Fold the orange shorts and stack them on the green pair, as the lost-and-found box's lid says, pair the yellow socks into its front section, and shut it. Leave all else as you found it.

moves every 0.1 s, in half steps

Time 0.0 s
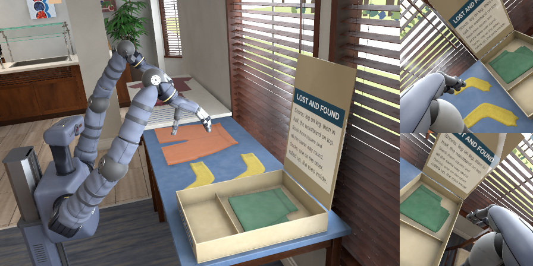C522 R481614533500600500598500517096t515488623i521606624m504606625r487607622l472604602e417629503 L445600614500600500402500482096t515512623i521394624m504394625r487393622l472396602e373611633

hold
B500500502
B500500507
B500500514
B500500521
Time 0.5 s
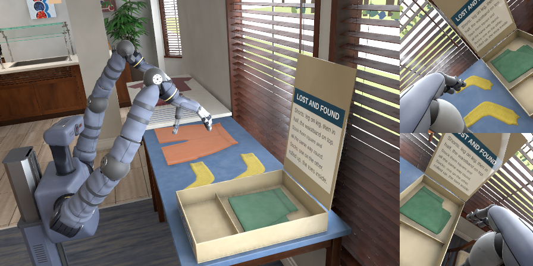C522 R482614537500600500598500520096t515488623i521606624m504606625r487607622l472604602e419629505 L444600617500600500402500480096t515512623i521394624m504394625r487393622l472396602e372611634

L499500503 B500500528
R499500503 L499500503 B500500535
R499500503 B500500541
B500500546
R499498503 B500500551
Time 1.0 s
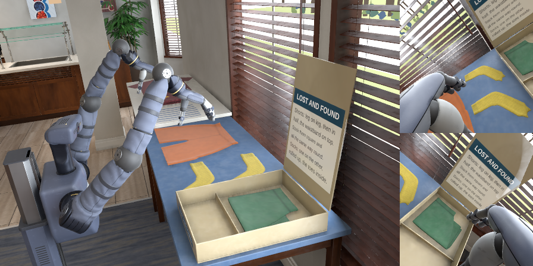C522 R485614560500600500594500535096t515488623i521606624m504606625r487607622l472604602e427629518 L435600634500600500406500465096t515512623i521394624m504394625r487393622l472396602e363611639

L497500502 B500500557
B500500562
B500500566
R498500501 B500500570
R498500501 B500500574
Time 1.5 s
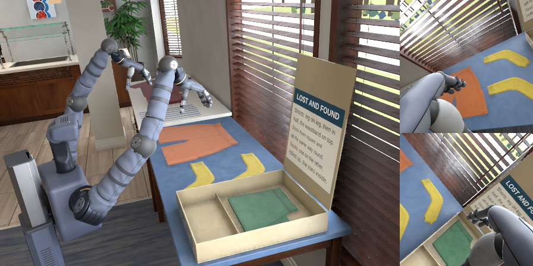C522 R484614594500600500584500555096t515488623i521606624m504606625r487607622l472604602e436629542 L418600655500600500416500445096t515512623i521394624m504394625r487393622l472396602e344611644

B500500577
B500500579
L498498501 B500500580
B500500582
B500500583
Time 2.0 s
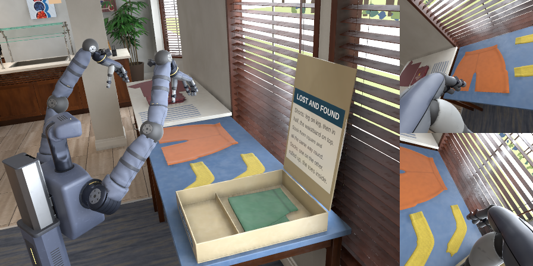C522 R466614643500600500561500580096t515488623i521606624m504606625r487607622l472604602e439629575 L385600679500600500440500420096t515512623i521394624m504394625r487393622l472396602e322611644

B500500583
B500500582
B500500581
L499500498 B500500580
B500500578
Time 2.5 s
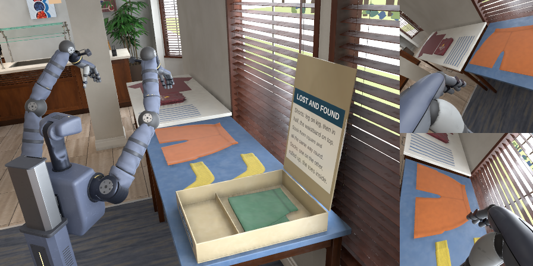C522 R437614681500600500533500594096t515488623i521606624m504606625r487607622l472604602e432629608 L348600689500600500467500406096t515512623i521394624m504394625r487393622l472396602e299611637

B500500575
B500500571
B500500567
B500500563
L502500499 B500500558
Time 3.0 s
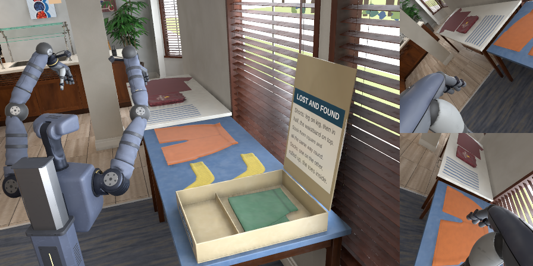C522 R404614704500600500507500600096t515488623i521606624m504606625r487607622l472604602e418629633 L316600689500600500493500400096t515512623i521394624m504394625r487393622l472396602e282611625

B500500553
R502500499 B500500548
B500500542
B500500535
B500500529
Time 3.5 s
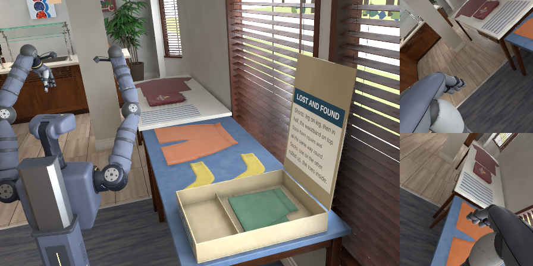C522 R381614714500600500491500600096t515488623i521606624m504606625r487607622l472604602e406629647 L297600685500600500509500400096t515512623i521394624m504394625r487393622l472396602e273611615

L503500501 B500500522
R502500499 B500500516
R504500500 L503500501 B500500509
B501500502
B505500497
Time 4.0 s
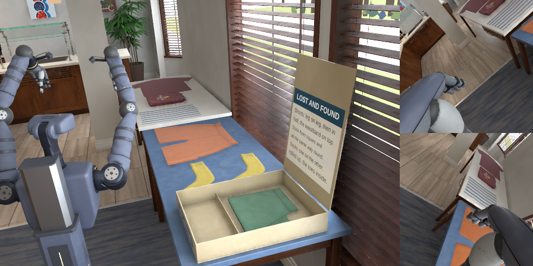C522 R376614716500600500487500599096t515488623i521606624m504606625r487607622l472604602e402629651 L293600683500600500513500401096t515512623i521394624m504394625r487393622l472396602e271611612

B513500494
B521500490
L500502507 B527500487
B534500483
B541499480
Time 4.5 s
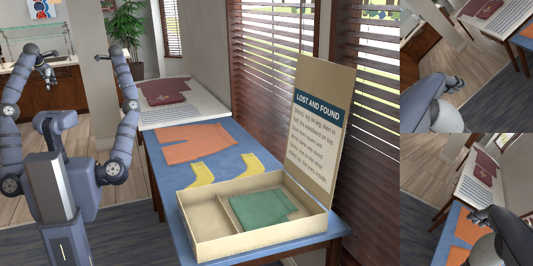C522 R381614728500600500491500600096t515488623i521606624m504606625r487607622l472604602e404629660 L296600699500600500509500400096t515512623i521394624m504394625r487393622l472396602e271611627

B547499478
R502502503 B552499477
B557499475
B561498472
B564498470
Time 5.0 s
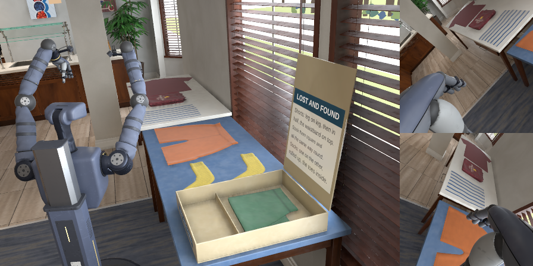C522 R394614753500600500502500600096t515488623i521606624m504606625r487607622l472604602e410629683 L307600733500600500499500400096t515512623i521394624m504394625r487393622l472396602e274611662

L504500502 B567498471
B569498470
B570498468
B571498468
B570498469
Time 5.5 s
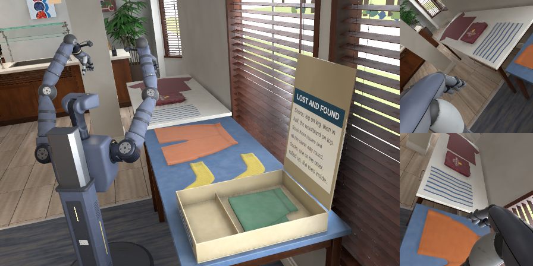C522 R413614783500600500513500599096t515488623i521606624m504606625r487607622l472604602e420629711 L324600774500600500487500401096t515512623i521394624m504394625r487393622l472396602e284611707

R502500499 B569498469
B567498470
B563498472
B559498474
B556498475
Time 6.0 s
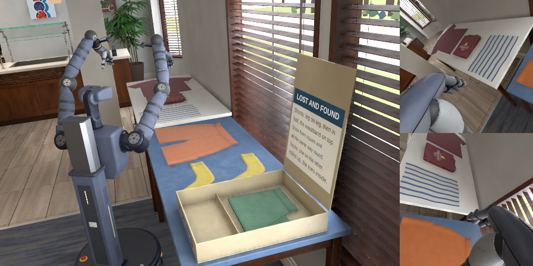C522 R434614808500600500525500597096t515488623i521606624m504606625r487607622l472604602e433629736 L345600809500600500476500403096t515512623i521394624m504394625r487393622l472396602e297612748

B551499478
B545499481
B539499482
R497496495 L497498495 B533499485
B526499490
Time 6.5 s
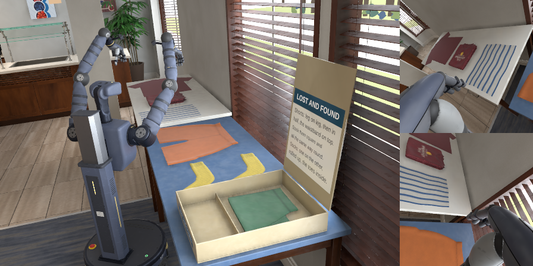C522 R448614822500600500531500595096t515488623i521606624m504606625r487607622l472604602e443629752 L359600829500600500469500405096t515512623i521394624m504394625r487393622l472396602e308611774

B518500493
B511500496
hold
hold
hold
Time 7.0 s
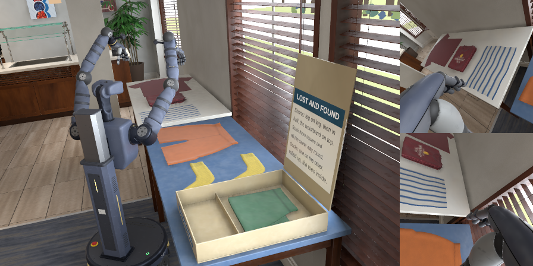C522 R450614825500600500532500595096t515488623i521606624m504606625r487607622l472604602e445629756 L362600833500600500468500405096t515512623i521394624m504394625r487393622l472396602e311611780

R500500500
hold
hold
hold
hold
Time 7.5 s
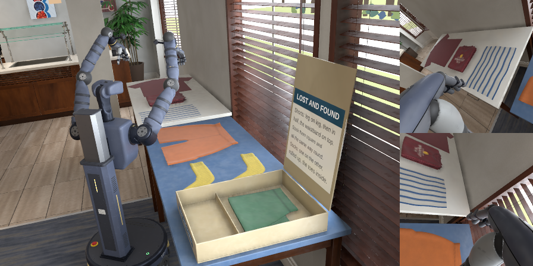C522 R451614825500600500532500595096t515488623i521606624m504606625r487607622l472604602e445629755 L362600833500600500468500405096t515512623i521394624m504394625r487393622l472396602e311611780

R500494500e500494500 L500494500e500494500
R500482500e500482500 L500482500e500482500
R499466498e497466499 L500466500e503468501
R499452498e488454500 L499452498e517462501
R499446498e482448502 L499448498e526464500
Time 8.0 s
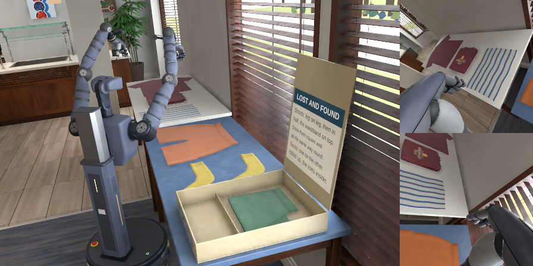C522 R451605825500600500532500595096t515488623i521606624m504606625r487607622l472604602e444622755 L362591833500600500468500405096t515512623i521394624m504394625r487393622l472396602e313606780

R500454500e491454501 L500456500e514462500
R501462502e500460500 L501460502e503462501
R501462502e503462501 L501460502e498460501
R500468500e516470499 L500468500e476454499
Re522484498 L499484498e467464500
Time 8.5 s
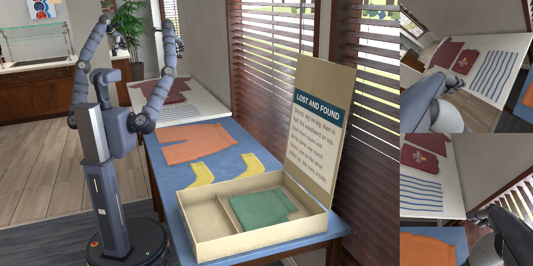C522 R451595825500600500532500595096t515488623i521606624m504606625r487607622l472604602e444611755 L362581833500600500468500405096t515512623i521394624m504394625r487393622l472396602e313594780

hold
R500500500
hold
hold
hold
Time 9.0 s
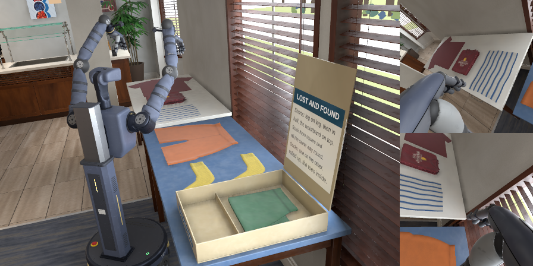C522 R451595825500600500532500595096t515488623i521606624m504606625r487607622l472604602e446610755 L362581833500600500468500405096t515512623i521394624m504394625r487393622l472396602e311593780

R498498501
R496500505502500503500
R494502509504500507500
R491502513507500510500
R488502518509500513500
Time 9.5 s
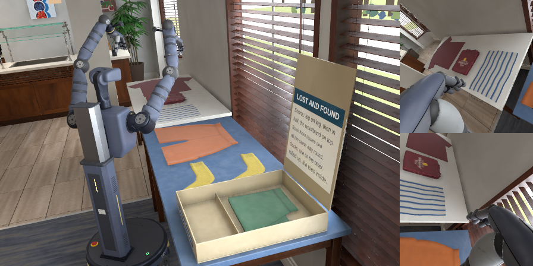C522 R449595828494600504532498595096t515488623i521606624m504606625r487607622l472604602e446611756 L362581833500600500468500405096t515512623i521394624m504394625r487393622l472396602e311593780

R482504524510500520500e510506501
R477502527511500524500e512506497
R472500527513500527500e516510499
R466500529514502533500e517516501
R463498531513502542500e519518500
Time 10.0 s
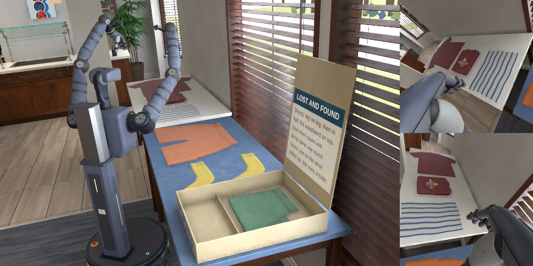C522 R440596836468593516534496594096t515488623i521606624m504606625r487607622l472604602e450614756 L362581833500600500468500405096t515512623i521394624m504394625r487393622l472396602e311593780

R462496529512502547500e522518500
R456490528510502553500e523520499
R454486525507502559500e523522499
R455480522505502566500e525524498
R459474517502502573500e527526497
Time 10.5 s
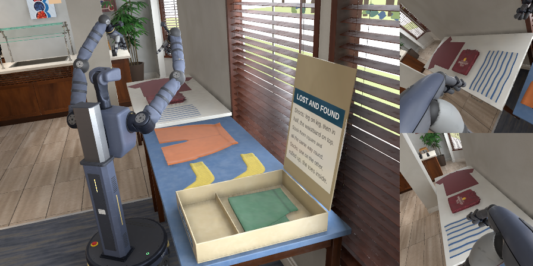C522 R426591844424561523535509593096t515488623i521606624m504606625r487607622l472604602e456619756 L362581833500600500468500405096t515512623i521394624m504394625r487393622l472396602e311593780

R463468512496502579500e528528496
R469462508489500586500e528528496
R480458506483498592500e530530495
R494454506476498596500e529532493
R510454505470496601500e529534493
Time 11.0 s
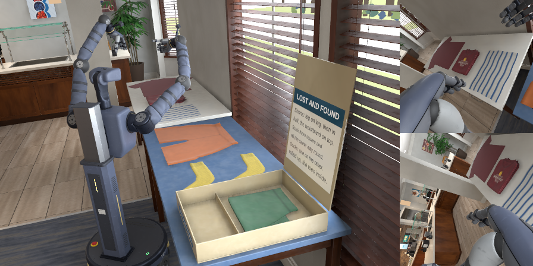C522 R420576846403485519511545589096t515488623i521606624m504606625r487607622l472604602e463627755 L362581833500600500468500405096t515512623i521394624m504394625r487393622l472396602e311593780

R526458507463494605500e530534490
R544464510456490609500e530534488
R560472516450486611500e528536489
R576488522447484613500e528536489
R588506529443482615500e528536484
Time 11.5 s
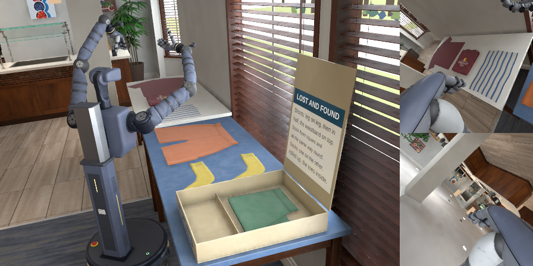C522 R438567851459417537442555560096t515488623i521606624m504606625r487607622l472604602e471636751 L362581833500600500468500405096t515512623i521394624m504394625r487393622l472396602e311593780

R597528535440478617500e525536484
R600550540438476621500e524536482
R595560541443480618500e521530484
R586548537451492605500e513518487
R577540531458502596500
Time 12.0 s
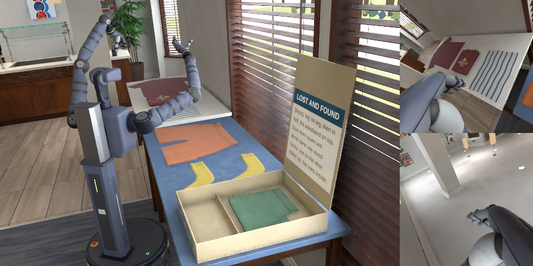C522 R467580863535446576407487534096t515488623i521606624m504606625r487607622l472604602e477644747 L362581833500600500468500405096t515512623i521394624m504394625r487393622l472396602e311593780

R571542521464506595500
R565552513468506594500e506506494
R561560506471508595500e505502492
R554566499475512595500e504502495
R545570492480516591500e504504495
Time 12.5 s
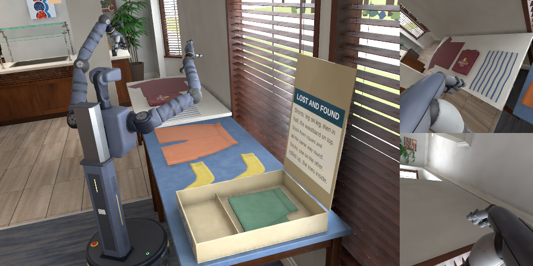C522 R485600865560516578452429552096t515488623i521606624m504606625r487607622l472604602e478645745 L362581833500600500468500405096t515512623i521394624m504394625r487393622l472396602e311593780

R537572488484518589500e503500493
R530572483486520585500e503500493
R525572477487524580500e503500493
R525590472481526574500e505502492
R527620468470528567500e505504490
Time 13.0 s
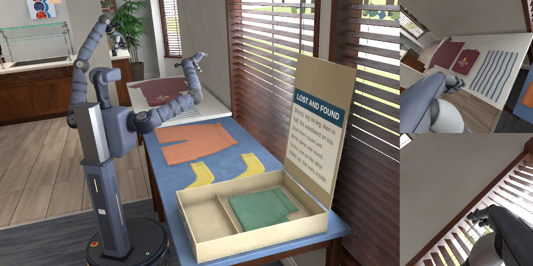C522 R492625859542568560524428565096t515488623i521606624m504606625r487607622l472604602e479646743 L362581833500600500468500405096t515512623i521394624m504394625r487393622l472396602e311593780

R523640461459526562500e507508488
R513638451456526557500e506504487
R502626444457524552500e506504487
R493610438458524546500e505504490
R489596435461522542500e505504492
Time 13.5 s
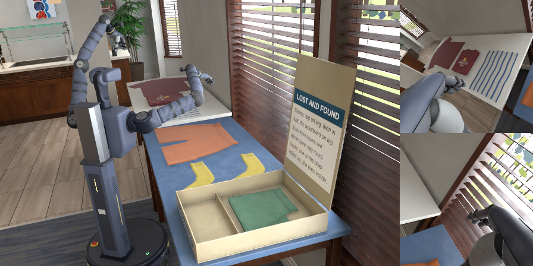C522 R492662842508598520566480572096t515488623i521606624m504606625r487607622l472604602e481648739 L362581833500600500468500405096t515512623i521394624m504394625r487393622l472396602e311593780

R488576448466512532500e503504493
R495550474475492514500e501500494
R501530494486480500500
R503522501491478497500
R504518502493480497500e501502497
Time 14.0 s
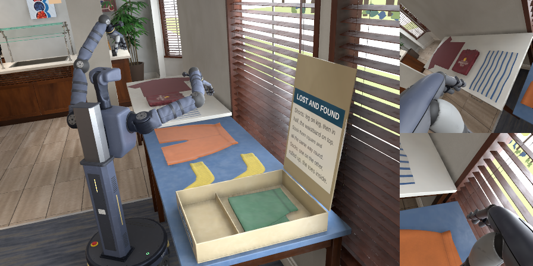C522 R491674836499600502559499581096t515488623i521606624m504606625r487607622l472604602e482649738 L362581833500600500468500405096t515512623i521394624m504394625r487393622l472396602e311593780

R506514501496484498500e501498494
R503510501499486498500e502500496
R502510499499490498500
R502506499499494498500
R500502500
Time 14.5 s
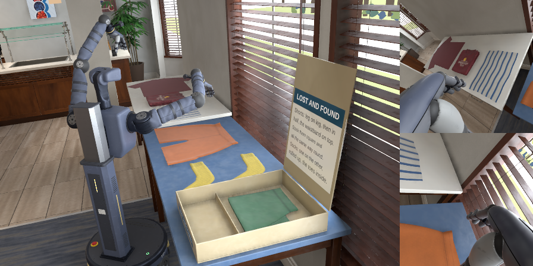C522 R492676836500600500551500586096t515488623i521606624m504606625r487607622l472604602e482649737 L362581833500600500468500405096t515512623i521394624m504394625r487393622l472396602e311593780

hold
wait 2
R501504502t500503501i500497501m500497500r500497500l500498501 L504516502500506500500t500497501i500503501m500503500r500503500l500502501
R505510504t500511501i500489501m500488500r500488500l500491504 L510532505500512500500t500489501i500511501m500512500r500512500l500509504
R505512504t500512501i500489501m500488500r500488500 L512540507500516500500t500488501i500511501m500512500r500512500
R505512504t500512500i500488500m500488500r500488500l500495503 L512546507500518500500t500488500i500512500m500512500r500512500
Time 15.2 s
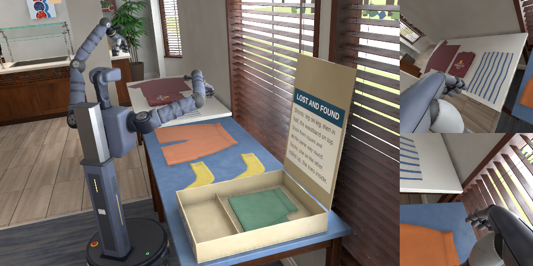C522 R493678837500600500551500586084t515497625i521596626m504597625r488597622l472597606e482650738 L364587834500600500461500408084t515503625i521404626m504404625r488403622l472403606e303593782

R508514505t500511500i500489500m500488500r500488500l501493503 L513550506500520500500t500489500i500511500m500512500r500512500l501507503
R508516505t500511500i500489500m500489500r500489500l501489503 L516552506499522498500t500489500i500511500m500511500r500511500l501511503
R506518506t500512500i500495500m500497500r500494500l500491502 L517556508499522498500t500488500i500505500m500503500r500506500l500508503
R509520506t500502500m500498500r500498500l500495501 L517560508500522500500t500498500m500502500r500502500l500506501
R509518506t500508500i500495500m500497500r500499500l500498500 L517564508500524500500t500492500i500505500m500503500r500501500l500502500
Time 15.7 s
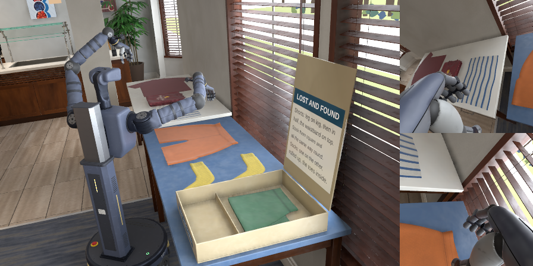C522 R495683838500600500551500586057t515512624i521584626m504586625r488584622l472586609e482652738 L368603836500600500443500418057t515487624i521416626m504415625r488416622l472414609e292597789

R508520505t501520497i500488499m500492499l500499500 L520564509500526500500t501480497i500512499m500508499
R509520506t500504500i500498500m500499500 L521568510499528498500t500497500i500502500m500501500
R510520508t500493500i500503500m500501500 L521570510499528498500t500507500i500496500m500499500r500501500
R509522506 L521572510500528500500
R509524506i500503500 L521574510500528500500i500497500e484532534
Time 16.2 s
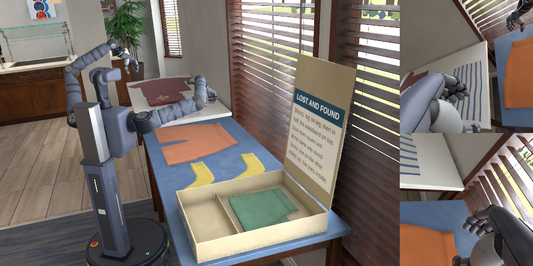C522 R498688840500600500551500586052t515514624i521581625m504582625r488583622l472585609e483654739 L374622839500600500423500436053t515486624i521418625m504418625r488417622l472415609e286605800

R512522507500500500500 L523576509499530498500e488534534
R512522507 L523578509499530498500e493538538
R512524507 L522578512500530500500e497540540
R510524508 L522580512500532500500e502542539
R510524505 L524580511500532500500e505544537
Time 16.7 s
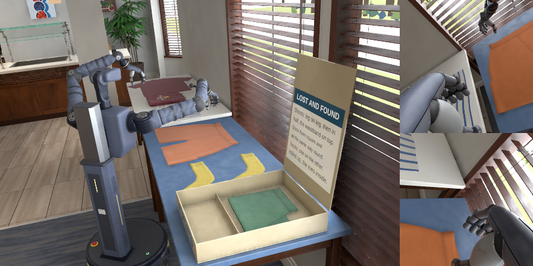C522 R501695842500600500551500586055t515512624i521582625m504583625r488583622l472585609e482657741 L381644842500600500408500461055t515488624i521418625m504418625r488417622l472415609e285616810

R510524505 L524578511500530500500e508546538
R512524507 L524578511499530498500e512548537
R510524508 L524580511499532498500e513550535
R510524508 L522580512500530500500
R510522508 L523578509502530499500
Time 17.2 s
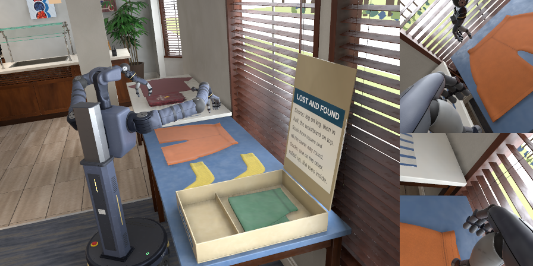C522 R504702844500600500551500586055t515512624i521582625m504583625r488583622l472585609e482659743 L387666845500600500400500490056t515488624i521418625m504418625r488417622l472415609e289629820

R512522507 L523576509502530499500
R509524506 L521574510500530500500
R509522506 L521572510500528500500e530548521
R509520506e495502508 L523572509500528500500e532546517
R510520505 L520570509500526500500e535550518
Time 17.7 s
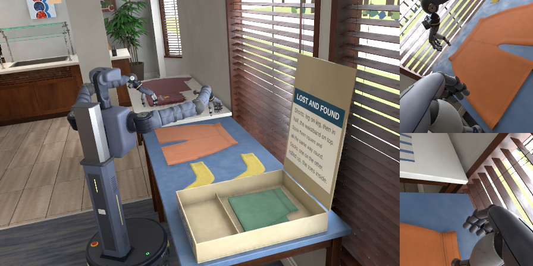C522 R507708846500600500551500586055t515512624i521582625m504583625r488583622l472585609e481662745 L393686847500600500402500519056t515488624i521418625m504418625r488417622l472415609e297644827

R510520505 L520566509499526498500e536548515
R508520505 L518564510500524500500
R509518506 L517562508500524500500
R508516505 L517556508500522500500
R508516505 L516554506500520500500
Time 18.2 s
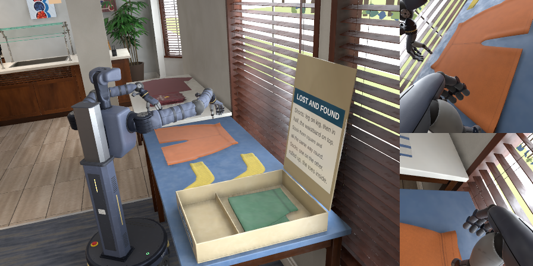C522 R509713847500600500551500586055t515512624i521582625m504583625r488583622l472585609e480664748 L399704850500600500409500541056t515488624i521418625m504418625r488417622l472415609e307657830

R506514506 L515550505500520500500
R505514504 L513546506502518499500e535524499
R505512504 L513542506502516499500
R506510501 L510534505500514500500
R503506501 L506520501500508500500
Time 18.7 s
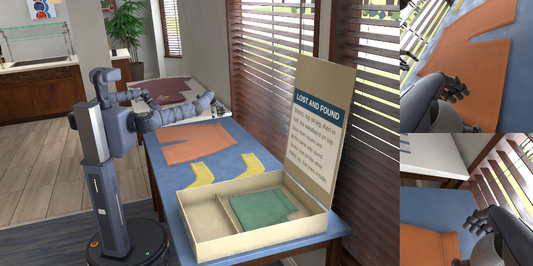C522 R511717848500600500551500586055t515512624i521582625m504583625r488583622l472585609e479666749 L402716851500600500417500556056t515488624i521418625m504418625r488417622l472415609e316665829

hold
hold
hold
hold
hold
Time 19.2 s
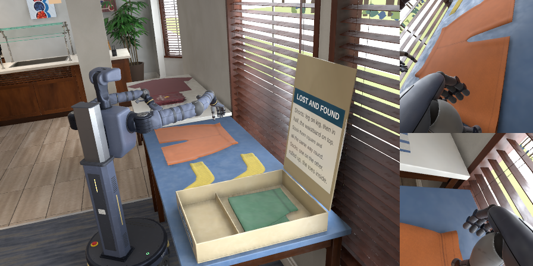C522 R511717849500600500551500586055t515512624i521582625m504583625r488583622l472585609e479666750 L403717851500600500418500557056t515488624i521418625m504418625r488417622l472415609e316665829

R501518509 L498520504
R501538516 L495538508
R500548514 L497548507
R500544507 L499544503
R500538500 L499536498
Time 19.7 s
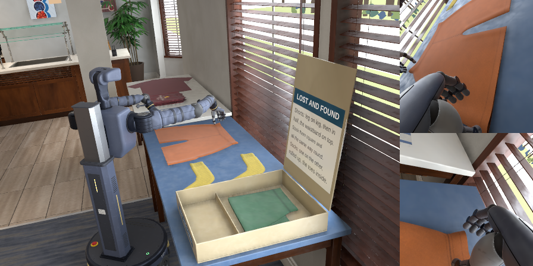C522 R511728851500600500551500586055t515512624i521582625m504583625r488583622l472585609e477670753 L402727852500600500417500556056t515488624i521418625m504418625r488417622l472415609e317671829

R501530497 L499528498
R499522498 L500524500
R498516501 L500518500
R500514500 L500512500
R500510500 L500508500
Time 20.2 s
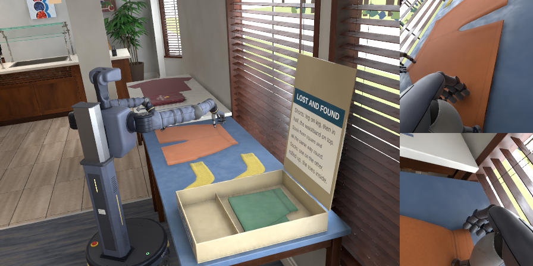C522 R511733851500600500551500586056t515512624i521582625m504583625r488583622l472585609e477673754 L402733852500600500418500557056t515488624i521418625m504418625r488417622l472415609e317674829

R499506498 L500506500
R500508500 L500508500e503496501
R502508499
hold
Rt500499501
Rt500498501 Lt500501500
Rt500504500i500496500m500496500r500496500l500495500 Lt500495500i500504500m500504500r500504500l500505500
